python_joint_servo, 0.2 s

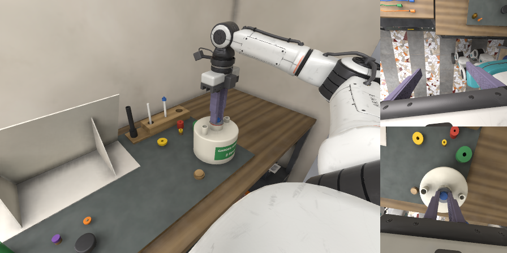R joints 125 85 -114 89 93 -101 11, 389 -549 163, 0 0 -100, -13 -99 0, 22. L joints 20 121 26 117 -39 112 -141, 230 340 371, 0 0 -100, 0 -100 0, 128. Torso joints 377. Base. Head -51 35. Camera 125 -69 503, 51 -64 -57, -78 -62 0
right.servo_j([2.190, 1.478, -1.992, 1.552, 1.619, -1.763, 0.194])
right.gripper.move(0.022)
left.servo_j([0.346, 2.108, 0.452, 2.038, -0.673, 1.950, -2.456])
left.gripper.move(0.128)
torso.move(0.377)
base.move(0.000, 0.000, 0.000)
head.move(-0.899, 0.611)

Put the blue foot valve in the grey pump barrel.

right.gripper.move(0.037)
left.servo_j([0.346, 2.109, 0.453, 2.037, -0.672, 1.950, -2.457])
